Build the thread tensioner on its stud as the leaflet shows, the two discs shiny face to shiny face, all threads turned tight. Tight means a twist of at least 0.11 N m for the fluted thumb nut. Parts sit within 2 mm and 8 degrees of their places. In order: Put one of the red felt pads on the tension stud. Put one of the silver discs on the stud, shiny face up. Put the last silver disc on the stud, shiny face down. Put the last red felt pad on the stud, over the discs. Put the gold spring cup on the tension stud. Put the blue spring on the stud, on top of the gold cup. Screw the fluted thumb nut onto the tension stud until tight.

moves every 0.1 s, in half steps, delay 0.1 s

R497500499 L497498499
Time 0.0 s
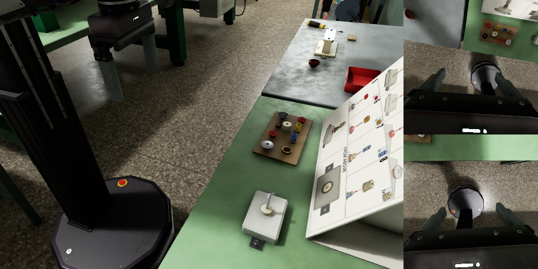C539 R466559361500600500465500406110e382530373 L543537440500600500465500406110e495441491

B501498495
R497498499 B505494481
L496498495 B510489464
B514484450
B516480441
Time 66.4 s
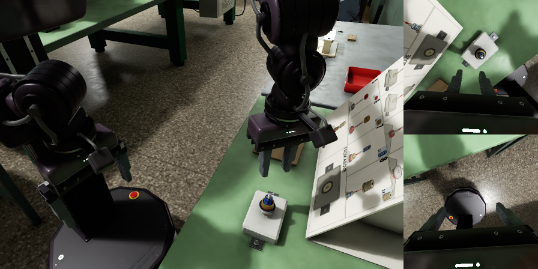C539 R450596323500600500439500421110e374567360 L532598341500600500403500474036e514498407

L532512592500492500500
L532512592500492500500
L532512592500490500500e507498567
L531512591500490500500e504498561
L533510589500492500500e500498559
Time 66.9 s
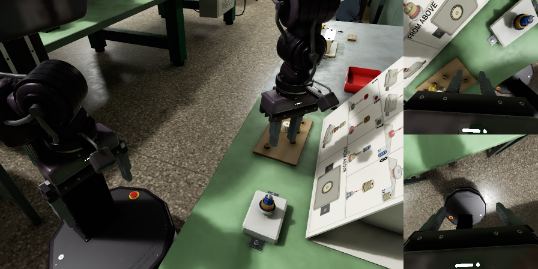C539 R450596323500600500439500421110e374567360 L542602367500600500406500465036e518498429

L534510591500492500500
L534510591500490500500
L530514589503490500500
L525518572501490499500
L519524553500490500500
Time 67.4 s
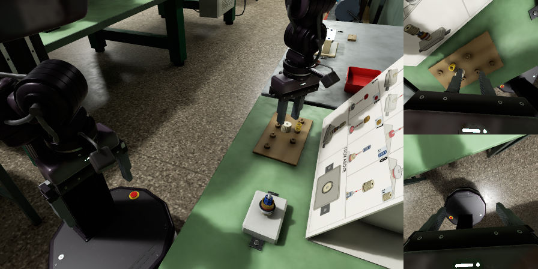C539 R450596323500600500439500421110e374568360 L552605393500600500410500457036e516499446

L508526530500490500500
L501524510501492499500
L499512501
hold
L497498500
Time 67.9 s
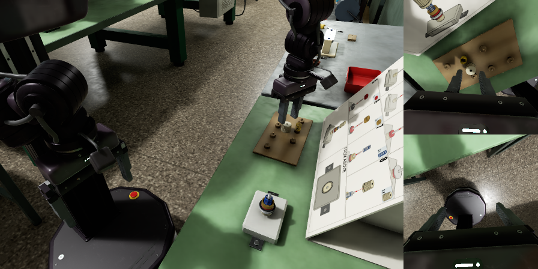C539 R450596323500600500439500421110e374568360 L555612400500600501413500450036e516502449

hold
L497500500
L499510499
L499520499
L497524500e502508482
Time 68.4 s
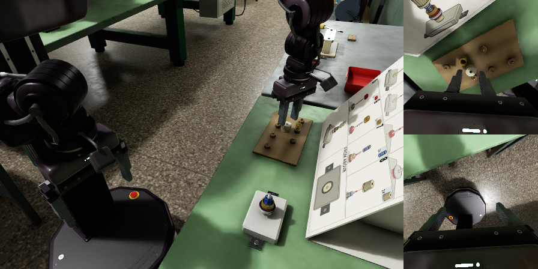C539 R450596323500600500439500421110e374568360 L555614400500600501413500450036e516502448

L497524500
L497518500
L496512501
L499504499
hold
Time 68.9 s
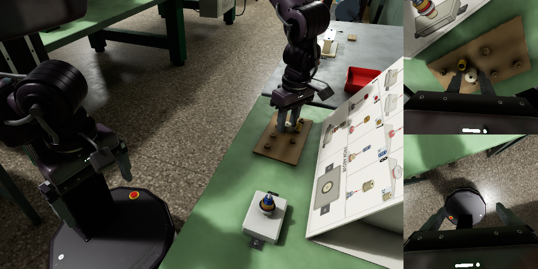C539 R450596323500600500439500421110e374567360 L555619400500600501413500450036e516505445

hold
L497498500500500500485
hold
hold
hold
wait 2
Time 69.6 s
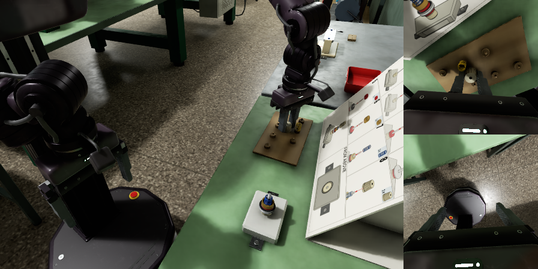C539 R450596323500600500439500421110e374567360 L556619400500600501413500450026e516505445

L497496500499500499494
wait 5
L497498500
hold
hold
L497484500
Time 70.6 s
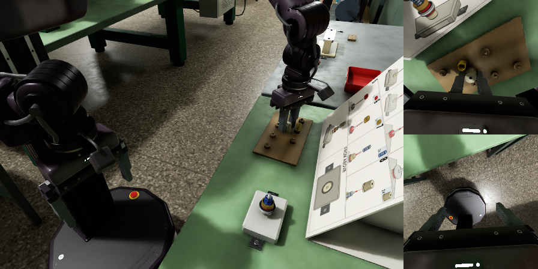C539 R450596323500600500439500421110e374567360 L556619400501600500413500450026e516505446

L497466500500498500500
L497446497500490500500
L492434488500482500500
L481438458500478500500
L468450426501478501500
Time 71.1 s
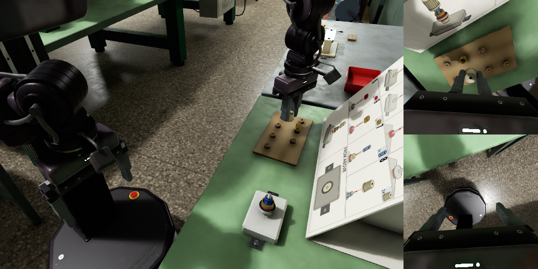C539 R450596323500600500439500421110e374567360 L555607398501600500419500442026e516500450

L462468408501480501500e511496441
L459482402500480500500e510498431
L459486402500478500500
L458486403500478500500
L458488403500480500500
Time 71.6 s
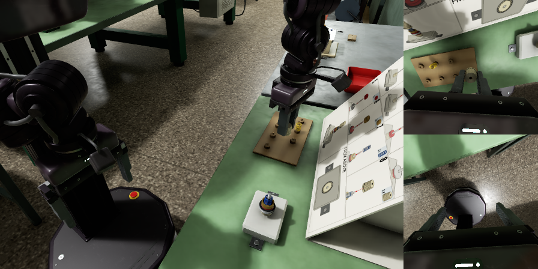C539 R450596323500600500439500421110e374567360 L545600372500600500432500426026e518499435

L459486402499480499500
L459486402499478499500
L459488405500478500500e482506409
L459488405500478500500e475502407
L462488410499480499500
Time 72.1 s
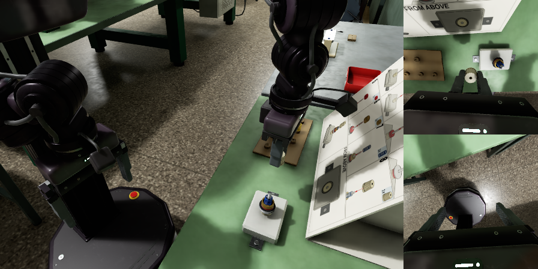C539 R450596323500600500439500421110e374567360 L534597345500600500449500414026e515502413

L468494426499480499500
L477504445499478499500
L486512470500478500500
L493516493500480500500
L499510501
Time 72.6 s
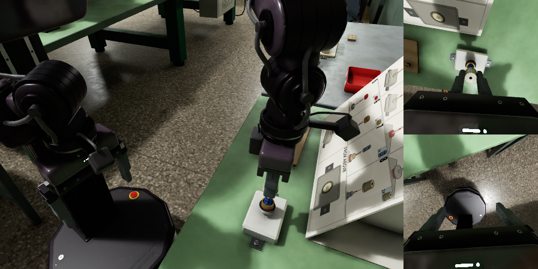C539 R450596323500600500439500421110e374567360 L528598329500600501468501405026e508505396

hold
hold
L497498503500500500500
hold
L496502501
L496504501
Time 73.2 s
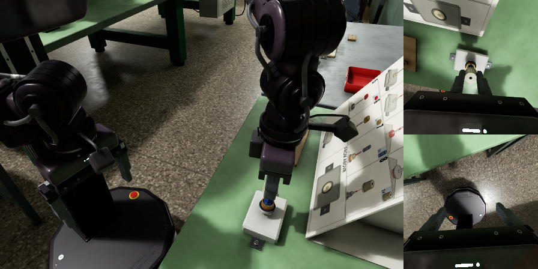C539 R450596323500600500439500421110e374567360 L528599329500600500471500404026e508506396

L499508501
L499510501
L499508501
L499506501
hold
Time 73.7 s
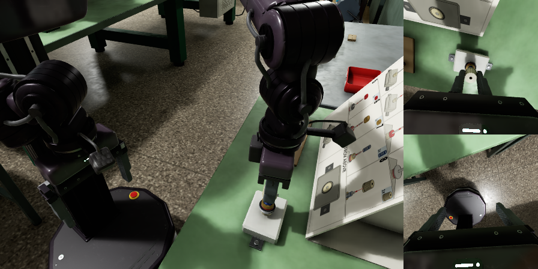C539 R450596323500600500439500421110e374567360 L528602329500600500471500404025e507507395

L496500501
hold
hold
L496498501500544500500
L496498501500590500500e498480489
L496498501500606500500
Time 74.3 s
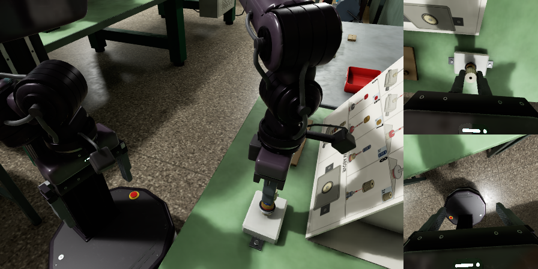C539 R450596323500600500439500421110e374567360 L528603329500600500449500414025e507507395

L496498501500606500500
L496498501500606500500
L496498501501606501500e492478483
L496498501501606501500
L496498501500606500500
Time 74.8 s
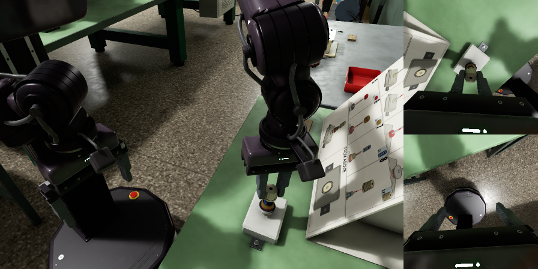C539 R450596323500600500439500421110e374567360 L528603329500600500400500499025e507500393

L496498501500606500500
L496498501500606500500e495494491
L496498501500606500500
L496498501500606500500e499504493
L496498501500606500500e497508497
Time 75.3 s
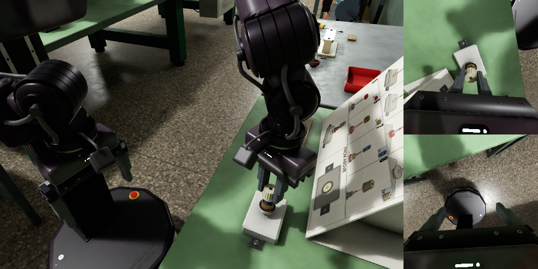C539 R450596323500600500439500421110e374567360 L528603329500600500448500585025e506495391

L496498501500606500500e499508496
L496498501500606500500e499508493
L496498501501606501500e495508494
L496498501501606501500
L496498501500606500500e497502494
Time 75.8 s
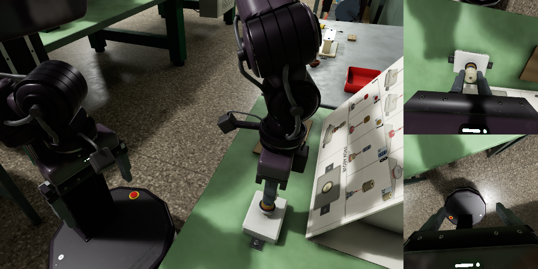C539 R450596323500600500439500421110e374567360 L528603329500600500546500589025e506496391

L496498501500606500500e497508497
L496498501500606500500e497508497
L496498501500606500500e497504494
L496498501500606500500e497504494
L496496501500606500500e497504497
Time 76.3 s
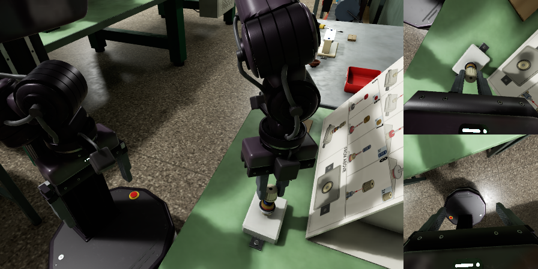C539 R450596323500600500439500421110e374567360 L528603329500600500600500507025e506496391

L496496501500606500500e497502494
L496496501500606500500e496500493
L496496501500598500510
L496496501500560500500
L496496501500520500500
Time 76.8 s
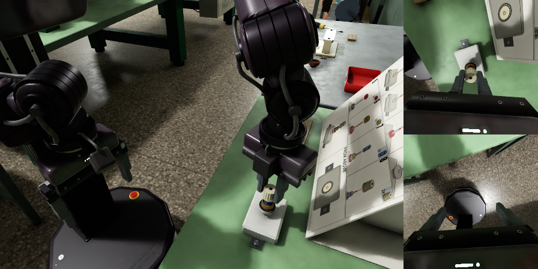C539 R450596323500600500439500421110e374567360 L528603329500600500564500423025e506494391

hold
L501498501500492500500
L501500501500454500500
L499500501500414500500
L499498501500396500500
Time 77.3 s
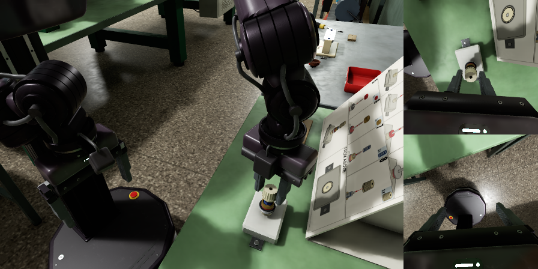C539 R450596323500600500439500421110e374567359 L528603329500600500578500437035e506495391

L498498504500394500500
L497498503500394500500
L499498501501394499500
L499500501501394499500
L497498500499394499500
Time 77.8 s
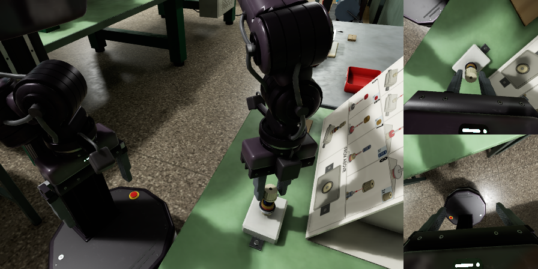C539 R450596323500600500439500421110e374567360 L528602329500600500594500534035e507502393

L497498503499394499500
L497498503500394500500
L497498503500394500500
L497498500500394500500
L499500501500394500500
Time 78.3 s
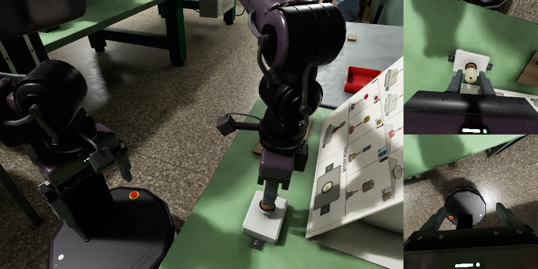C539 R450596323500600500439500421110e374567360 L528602329500600500519500598035e507508395

L497498503500394500500
L497498503499394499500
L497498503499394499500
L499498501500394500500
L499498501500394500500
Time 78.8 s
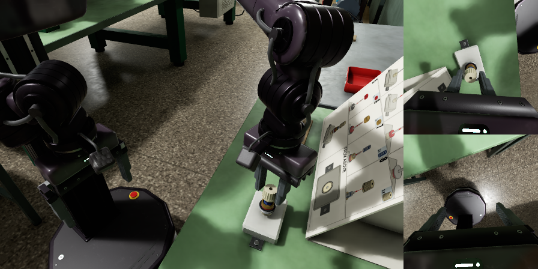C539 R450596323500600500439500421110e374567360 L528602329500600500426500567035e506514397

L497498500500394500500e496502493
L497500503500394500500
L496498501500394500500
L497498503500394500500
L499498501500394500500
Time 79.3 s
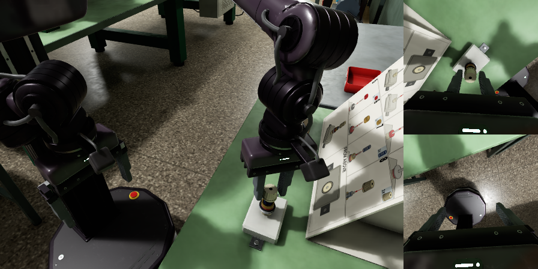C539 R450596323500600500439500421110e374567360 L528603329500600500404500472035e505517396

L496498501500394500500
L496498501500394500500
L497498500499402499500
L497498503500440500500
L497498503500480500500
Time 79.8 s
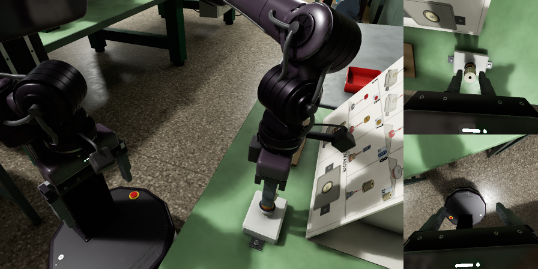C539 R450596323500600500439500421110e374567360 L528603329500600500467500405035e503521397

hold
L499498501500500500486
hold
L497498503
hold
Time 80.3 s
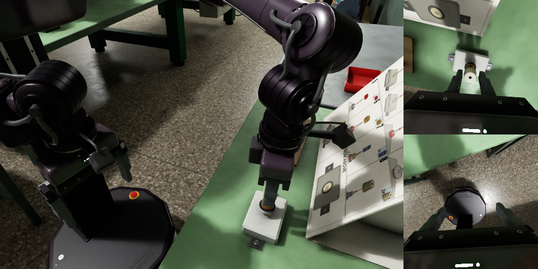C539 R450596323500600500439500421110e374567360 L528602329500600500471500404033e503521396

hold
hold
L497498500500500500494
hold
hold
L497498500500546500500
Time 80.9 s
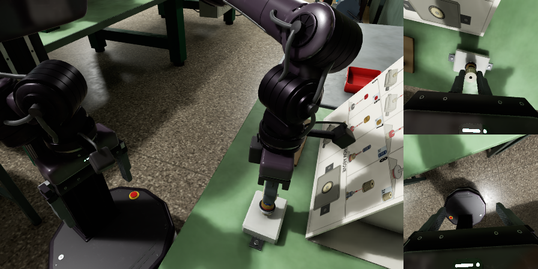C539 R450596323500600500439500421110e374567360 L528602329500600501471501404026e503521396

L497498500500592500500e504482496
L497498500500606500500
L497498500500606500500e507468493
L497498500500606500500e507462493
L497498500500606500500
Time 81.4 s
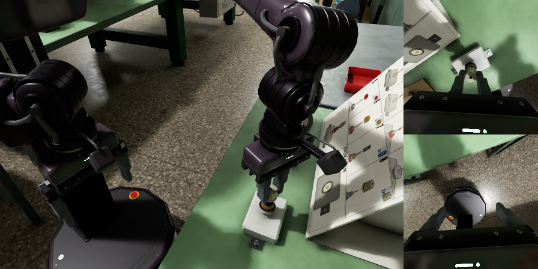C539 R450596323500600500439500421110e374567360 L528603329500600500409500459026e505516396

L497498500500606500500
L497498500500606500500
L496498501500606500500
L496498501500606500500e502478493
L496498501500606500500
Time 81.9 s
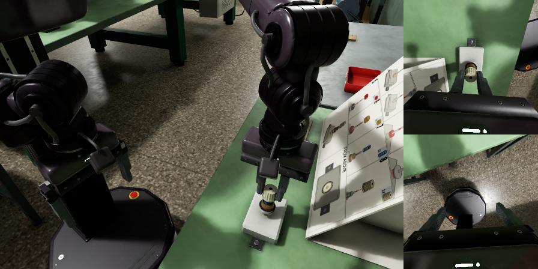C539 R450596323500600500439500421110e374567360 L528603329501600500418500557026e507510396

L496498501501608501500
L494498500501608501500
L494498500500606500500
L496498501500606500500
L496498501500606500500
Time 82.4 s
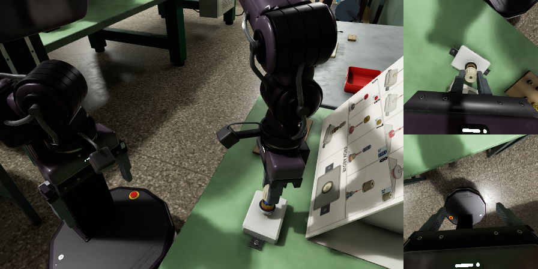C539 R450596323500600500439500421110e374567360 L528603329500600500506500600026e507504394

L496498501500606500500
L496498501500606500500
L496498501500606500500
L496498501500606500500
L496498501501606499500
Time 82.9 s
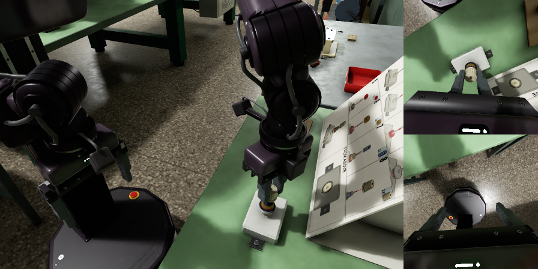C539 R450596323500600500439500421110e374567360 L528603329500600500588500547026e507498392

L496498501501606499500e494494487
L497498503501606501500e493506495
L497498503501606501500e495506494
L497498503500606500500e497504497
L497496503500600500510
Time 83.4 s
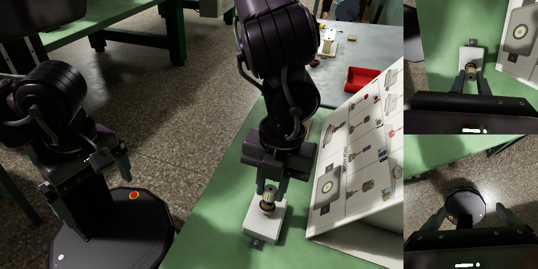C539 R450596323500600500439500421110e374567360 L528603329500600500586500448026e506496391

L497496503500562500509
hold
hold
hold
hold
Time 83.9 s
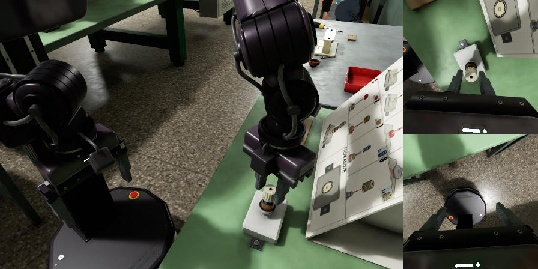C539 R450596323500600500439500421110e374567360 L527602329500600500560500420035e506494391

L500500500500492500500
L499500501500454500500
L497498500500414500500
L499498501500398500500
L498500504500394500500
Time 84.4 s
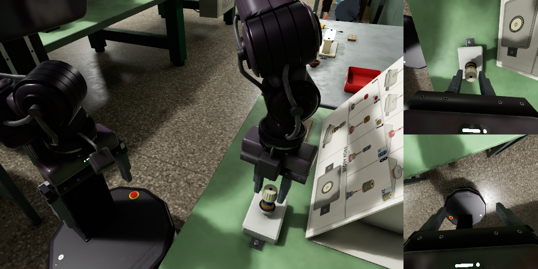C539 R450596323500600500439500421110e374567360 L528602329500600500589500454035e506497391

L497498503500394500500
L499498501500394500500
L499498501500394500500
L497498503500394500500
L496498501500394497500
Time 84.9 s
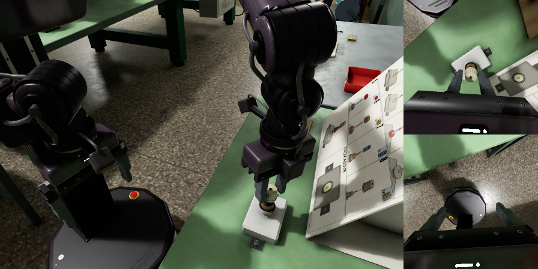C539 R450596323500600500439500421110e374567360 L528602329500600500585500553035e507504394

L499500501500394497500
L499498501500394500500
L497498503500394500500
L496498501500394500500
L499498501500394500500
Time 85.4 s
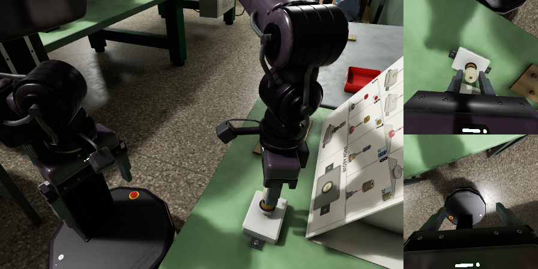C539 R450596323500600500439500421110e374567360 L528602329500600500499500600035e507510395

L497500503500394500500
L496498501499394499500
L497498503499394499500
L499498501500394500500e493508493
L499498501500394500500
